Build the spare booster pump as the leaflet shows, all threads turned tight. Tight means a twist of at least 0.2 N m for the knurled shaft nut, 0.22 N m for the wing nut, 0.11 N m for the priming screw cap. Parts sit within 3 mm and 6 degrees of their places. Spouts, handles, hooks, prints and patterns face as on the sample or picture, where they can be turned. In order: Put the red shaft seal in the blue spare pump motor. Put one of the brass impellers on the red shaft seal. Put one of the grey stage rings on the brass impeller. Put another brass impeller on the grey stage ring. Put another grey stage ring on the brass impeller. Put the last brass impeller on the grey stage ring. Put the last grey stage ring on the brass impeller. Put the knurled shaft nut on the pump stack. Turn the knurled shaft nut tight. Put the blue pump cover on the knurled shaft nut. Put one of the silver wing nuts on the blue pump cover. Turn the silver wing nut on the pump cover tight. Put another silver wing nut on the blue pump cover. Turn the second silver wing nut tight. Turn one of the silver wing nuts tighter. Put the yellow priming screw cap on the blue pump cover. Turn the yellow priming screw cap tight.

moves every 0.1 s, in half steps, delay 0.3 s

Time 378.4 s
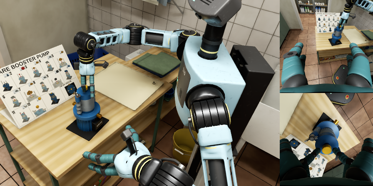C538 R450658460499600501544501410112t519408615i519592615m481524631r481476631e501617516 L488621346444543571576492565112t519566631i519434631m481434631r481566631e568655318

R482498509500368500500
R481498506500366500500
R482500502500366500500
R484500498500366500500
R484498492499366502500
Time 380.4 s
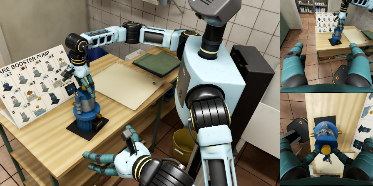C538 R444658454499600501417499555112t519408615i519592615m481524631r481476631e497611508 L488621345444543571576492565112t519566631i519434631m481434631r481566631e568655318

Rm500492500r500508500
Rm500485496r500515496
Rm500484495r500516495
Rm500484494r500516494
hold
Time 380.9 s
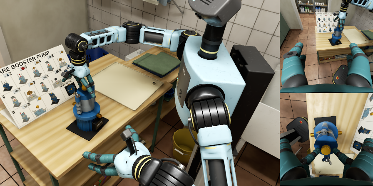C538 R443658454500600500416500555112t519408615i519592615m481521631r481479631e497612508 L488621345444543571576492565112t519566631i519434631m481434631r481566631e568655318

hold
Rr500516494
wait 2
R497498508500544500500
R493498513500588500500
R491498518499618502500
R493498519499624502500
R497498520499626502500
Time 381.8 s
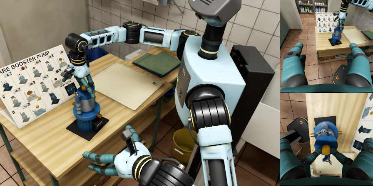C538 R443658454500600500425500566112t519408615i519592615m481517630r481481631e497612508 L488621345444543571576492565112t519566631i519434631m481434631r481566631e568655318

R501498522500626500500
R505498523500628500500
R508498520500620500500
R508498513500584500500
R506498508500542500500
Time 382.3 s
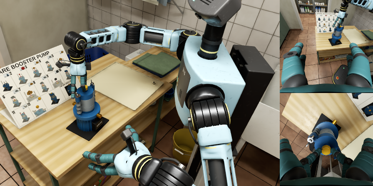C538 R442658459500600500511500599112t519408615i519592615m481517630r481481631e498612511 L488621346444543571576492565112t519566631i519434631m481434631r481566631e568655318

hold
hold
hold
Rt500505504i500495504m500505500r500495500
Rt500515511i500485511m500510500r500491500
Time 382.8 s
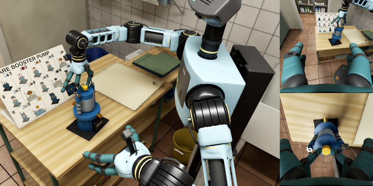C538 R442658461500600500554500584112t519408615i519592615m481517630r481481631e498613512 L488621345444543571576492565112t519566631i519434631m481434631r481566631e568655318

R502500501t500525515i500485511r500490500
Rt500519510i500485510m500507500r500494500
Rt500525509i500484508m500501500r500501500
Rt500532507i500483507m500498500
Rt500532504i500483506r500503500
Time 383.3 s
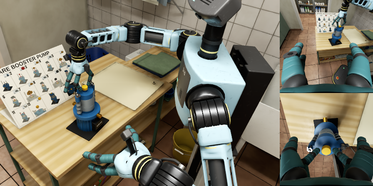C538 R442658461500600500554500584112t519430629i519577626m481526631r481472631e498613512 L488621345444543571576492565112t519566631i519434631m481434631r481566631e568655318

Rt500532500i500482505r500502500
Rt500531495i500482504
Rt500524495i500482503
Ri500482502
Ri500482501
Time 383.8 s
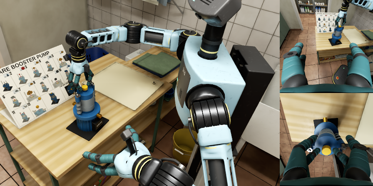C538 R442658461500600500554500584058t519478634i519552635m481525631r481475631e498613512 L488621345444543571576492565112t519566631i519434631m481434631r481566631e568655318

Ri500482500
Ri500482498
Ri500483497
R502496501500498500500i500486497
R502496501500496500500i500489496
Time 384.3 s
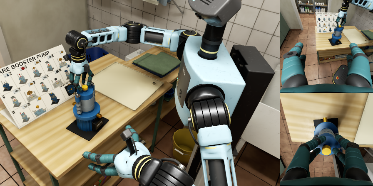C538 R442658461500600500554500584018t519492631i519526637m481525631r481476631e498613512 L488621345444543571576492565112t519566631i519434631m481434631r481566631e568655318

R502496501500494500500i500492496
R502498501500494500500
R502500501500494500500
R503500503500494500500
R502500501499492502500
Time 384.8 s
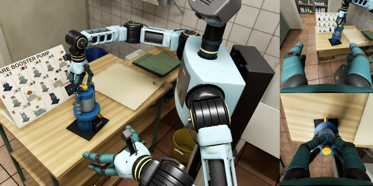C538 R442658460500600500552500585001t519492631i519509631m481525631r481476631e498613512 L488621345444543571576492565112t519566631i519434631m481434631r481566631e568655318

R501498498500476500500
R499498496500460500500
R500498494500448500500
R500500494500446500500
R500498494500448500500
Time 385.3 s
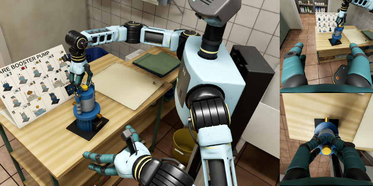C538 R442658460500600501536499593000t519492631i519509631m481525631r481476631e498613511 L488621346444543571576492565112t519566631i519434631m481434631r481566631e568655318

R501498496500454500500
R501498498499470502500
hold
R502500501500496500500
hold
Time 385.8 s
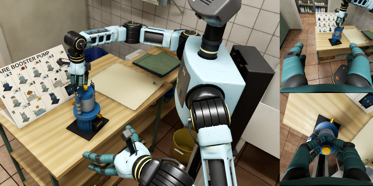C538 R441658458500600501504499600000t519492631i519509631m481525631r481476631e497612510 L488621345444543571576492565112t519566631i519434631m481434631r481566631e568655318

hold
Rt500494500i500506500m500489500r500510500
R503500503
hold
Ri500502500r500506500
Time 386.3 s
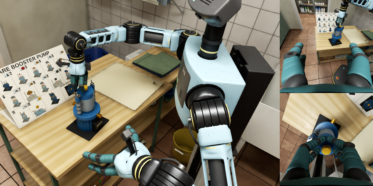C538 R441658458500600501502499600003t519491631i519510631m481522631r481478631e497612509 L488621345444543571576492565112t519566631i519434631m481434631r481566631e568655318

Rm500494499r500507499
Rm500493499r500508499
Rm500492499r500509498
Rr500510498
Rm500491498r500511497
R503502503499502502500m500490498r500512497
R503502503499514502500m500489497r500513496
R504502508500526500500
R504504508500534500500m500488496r500514495
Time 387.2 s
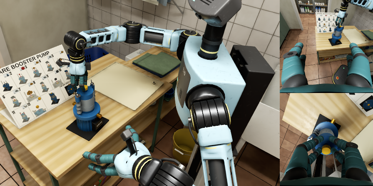C538 R441658458500600501503499600012t519486631i519514631m481518633r481481633e497612510 L488621345444543571576492565112t519566631i519434631m481434631r481566631e568655318

R504504508500536500500m500487496r500515495
R504502506500526500500m500487495r500516494
R502502505m500486495
R501502504500506500500m500485494r500517494
Rm500484494
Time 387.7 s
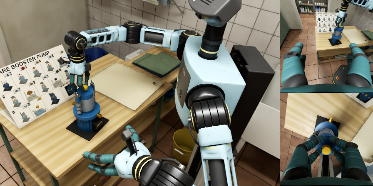C538 R442658459500600501524499597012t519486631i519514631m481518633r481482632e498612510 L488621345444543571576492565112t519566631i519434631m481434631r481566631e568655318

Rm500483494r500518493
R501502503499504502500m500483493r500519493
R502502505499512502500m500482493
R502502507499522502500r500520492
R502502507500520500500m500481492r500521492
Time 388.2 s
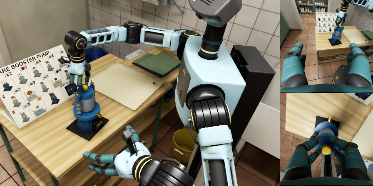C538 R442658459500600501526499597012t519486631i519514631m481518632r481482632e498612510 L488621345444543571576492565112t519566631i519434631m481434631r481566631e568655318

Rm500480492r500521491
Rm500479491r500522491
Rr500523490
Rm500478491
R501502503502504501500m500478490r500524489
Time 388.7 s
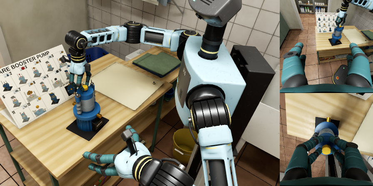C538 R442658460500600500535500593012t519486631i519514631m481518632r481482632e498613511 L488621345444543571576492565112t519566631i519434631m481434631r481566631e568655318

R502502505502514501500m500477490r500525489
R502502507500522500500
R502500507499520502500m500476489r500526488
Rm500475488
Rm500474488r500527488
Rr500527487
R501502503500502500500m500473487r500528487
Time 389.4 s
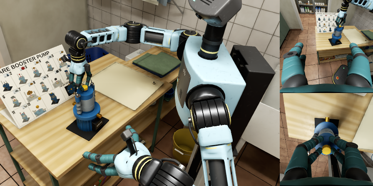C538 R442658460500600500544500590012t519486631i519514631m481518632r481482632e498613512 L488621345444543571576492565112t519566631i519434631m481434631r481566631e568655318

Rt500493500i500507500m500479489r500522488
R501500503t500492500i500508500m500481489r500520489
Rm500482489r500519489
Rm500483490r500518490
Rm500483491r500517491
R502492505m500483492r500516492
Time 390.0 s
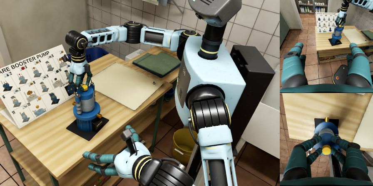C538 R442658460500600501545500589026t519479631i519521631m481518630r481483630e498613511 L488621345444543571576492565112t519566631i519434631m481434631r481566631e568655318

R502488505m500484493
R501480503r500515493
R501470503m500485494r500515494
R503460503m500486495r500514494
R504462501m500492497r500508497
R502476501m500510504r500490504
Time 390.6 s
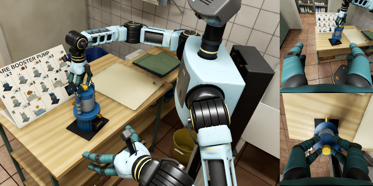C538 R442657460499600501545500589028t519478631i519522631m481518629r481482629e498612512 L488621345444543571576492565112t519566631i519434631m481434631r481566631e568655318

R502488501m500514506r500486506
Rm500513505r500487505
hold
Rr500496501
R504496501t500494500i500506500m500507500r500492500
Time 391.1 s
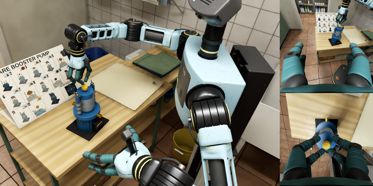C538 R442651460500600501546500589028t519478631i519522631m481517630r481484629e498610511 L488621345444543571576492565112t519566631i519434631m481434631r481566631e568655318

R506482500501500503500t500482500i500518500m500519500r500481500
R515464495502500505500t500472500i500528500m500529500r500471500
R535454485507500515500t500476500i500525500m500525500r500475500
R554454474511502523500e509472518
R570462465515502531500e510462519
